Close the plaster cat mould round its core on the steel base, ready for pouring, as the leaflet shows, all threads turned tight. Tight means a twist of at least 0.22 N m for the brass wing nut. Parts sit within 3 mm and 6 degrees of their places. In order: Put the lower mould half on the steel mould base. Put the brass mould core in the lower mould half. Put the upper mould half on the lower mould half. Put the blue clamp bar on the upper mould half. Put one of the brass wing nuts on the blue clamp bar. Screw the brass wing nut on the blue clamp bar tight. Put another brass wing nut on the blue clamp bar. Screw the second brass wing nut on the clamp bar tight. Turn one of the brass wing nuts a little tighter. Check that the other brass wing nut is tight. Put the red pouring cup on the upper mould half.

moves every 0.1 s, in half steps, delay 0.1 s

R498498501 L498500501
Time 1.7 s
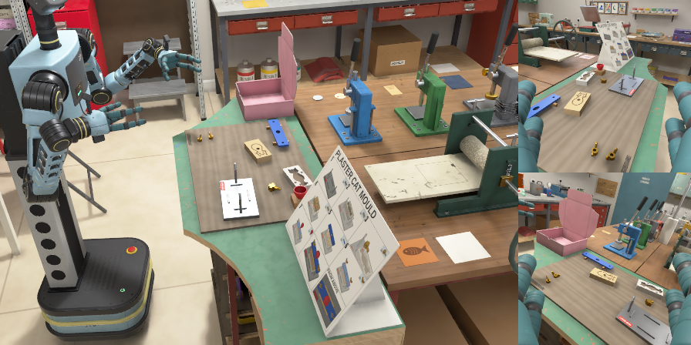C534 R401678596574507566566476429112t519434631i519566631m481566631r481434631e326736587 L425695712559507420420497440112t519566631i519434631m481434631r481566631e330736757

B504500502
B514502507
B527504513
B540506519
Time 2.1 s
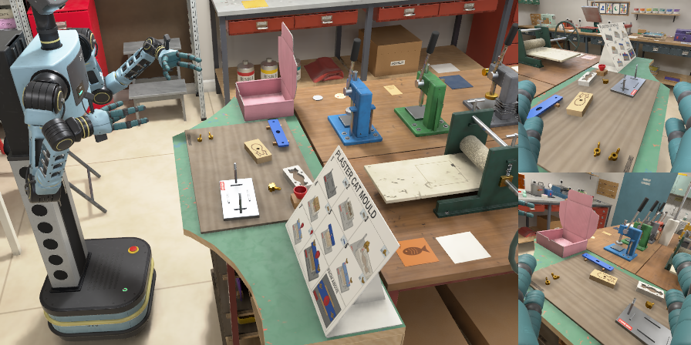C534 R406677598573507568567476430112t519434631i519566631m481566631r481434631e333736588 L428694715561507421421498439112t519566631i519434631m481434631r481566631e334736758

R512504504 B549507524
L507502503 B555508527
B556508527
B553508526
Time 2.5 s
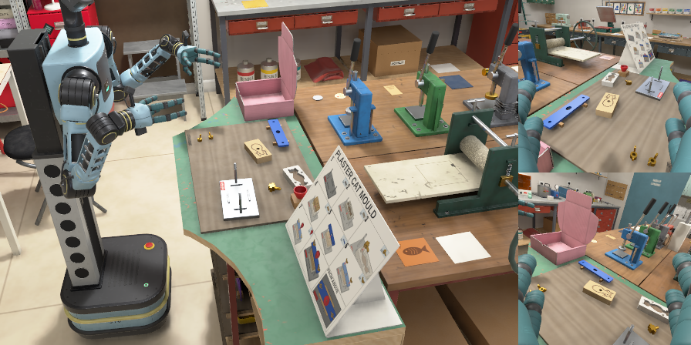C534 R432678608569507572572476435112t519434631i519566631m481566631r481434631e353736592 L446695726566507425425497434112t519566631i519434631m481434631r481566631e345736762

B546507523
B537506518
B525504512
hold
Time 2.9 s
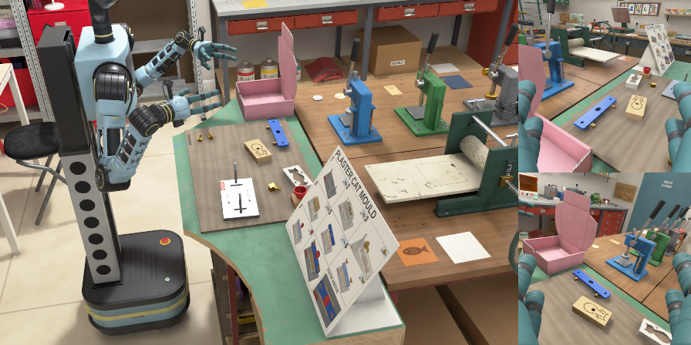C534 R454678620564507577576476439112t519434631i519566631m481566631r481434631e378736599 L460695738570507429429497429112t519566631i519434631m481434631r481566631e358736768

hold
hold
hold
hold
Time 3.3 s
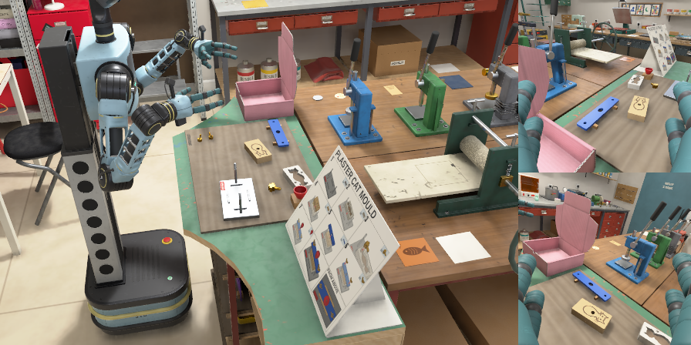C534 R453677620564507577576476439112t519434631i519566631m481566631r481434631e381736600 L459694738571507430430497429112t519566631i519434631m481434631r481566631e360736769

hold
hold
hold
hold
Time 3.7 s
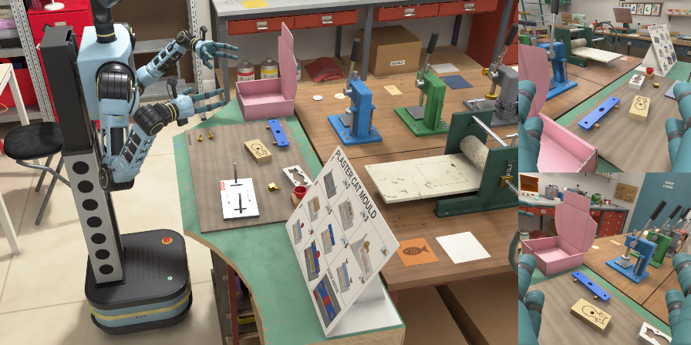C534 R455678620564507577576476439112t519434631i519566631m481566631r481434631e381736600 L461695739571507430430497429112t519566631i519434631m481434631r481566631e360736769

hold
hold
R538506484498510504500t500506500i500494500m500494500r500506500 Lt500494500i500506500m500506500r500494500
R580516465496520505500t500512500i500488500m500488500r500512500 Lt500488500i500512500m500512500r500488500
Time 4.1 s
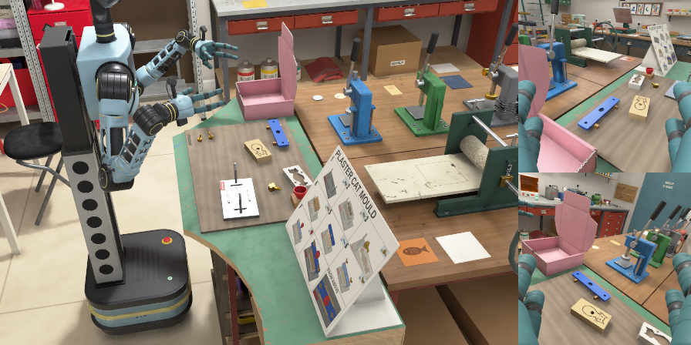C534 R455678620564507577576476439112t519434631i519565631m481565631r481434631e381736600 L461695739571507430430497429112t519566631i519434631m481434631r481566631e360736769

R627526445495532511500t500511500i500489500m500489500r500511500 Lt500488500i500512500m500512500r500488500
R658534433493542512500t500511500i500489500m500489500r500511500 Lt500489500i500511500m500511500r500489500
R672542428491550516500t500511500i500489500m500489500r500511500 Lt500489500i500511500m500511500r500489500
R671546431491556518500t500503500i500496500m500496500r500504500 Lt500489500i500511500m500511500r500489500
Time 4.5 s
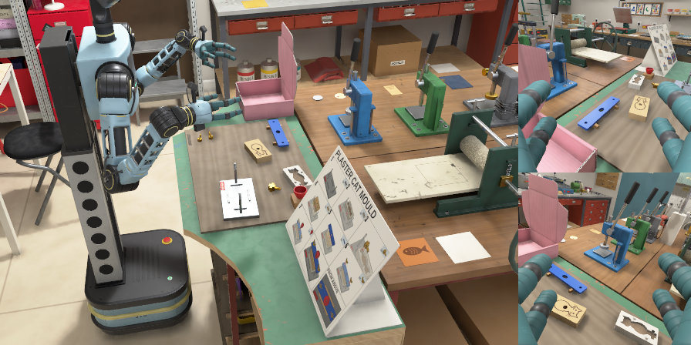C534 R474682612574513566567478429087t519449631i519552632m481552632r481448632e386734595 L460695739571507430430497429086t519551631i519448631m481448631r481552631e360736769

R658546437492560520500t500512500i500481500m500481500r500519500e556474469 Lt500489500i500511500m500511500r500489500
R645546446494560519500t500502500i500497500m500497500r500503500e557478480 Lt500489500i500511500m500511500r500489500
R628546456494560519500t500511499i500485499m500485499r500515499e558484492 Lt500489500i500511500m500511500r500489500
R614546465496560519500t500497499i500504499m500504499r500496499 Lt500495500i500511500m500511500r500489500
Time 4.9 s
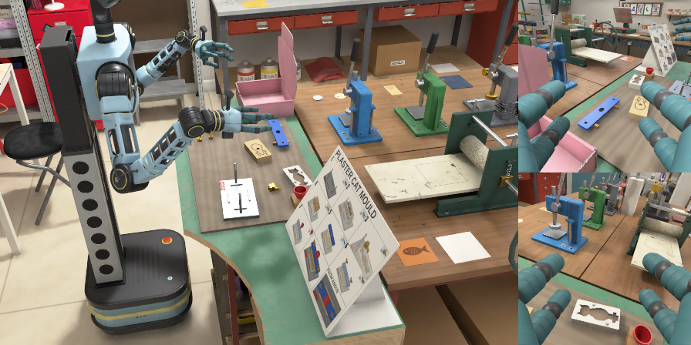C534 R500690603588524542546482413067t519458632i519541632m481541632r481459632e395729589 L460695739571507430430497429059t519536631i519461631m481461631r481539631e360736769

R597546475496560519500 Lt500495500i500505500m500505500r500495500
R582544482499560520500 Lt500496500i500505500m500505500r500495500
R568544490501560519500t500498500i500504500m500504500r500496500 Lt500493498i500509498m500509498r500491498
R557542498504558519500 Lt500499499i500502499m500502499r500498499
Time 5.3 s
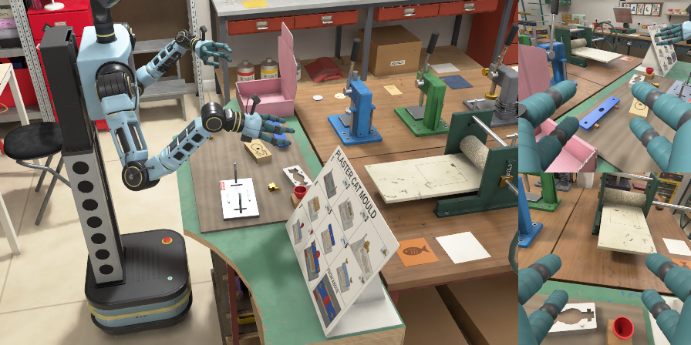C534 R515698598593535514520485403071t519456631i519543631m481543631r481457631e404727589 L461695739571507430430497429044t519530631i519469631m481469631r481531631e360736769

R546540507505556518500e549472493 Lt500501500
R539536514505554518500e539410415 Lt500502501i500498501m500498501r500502501
R529540517505552518500e541358372
R518546512507554517500e551342387
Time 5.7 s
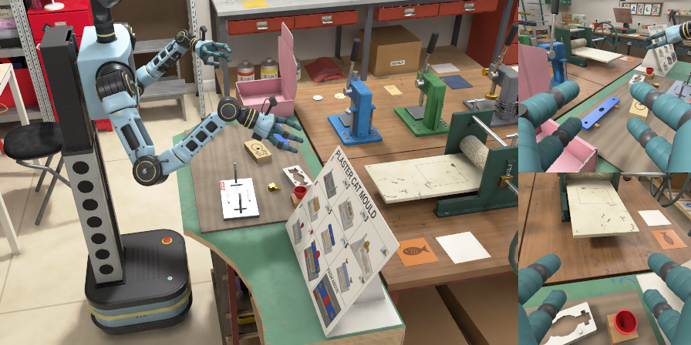C534 R524704600589544488493488401073t519455631i519544631m481544631r481456631e412724589 L461695739571507430430497429042t519529631i519471631m481471631r481529631e360736769

R509554506510556518500e562364435
R503554505511558516500e568400482
R501550509511558516500e572436516
R499544516513556515500e572464541
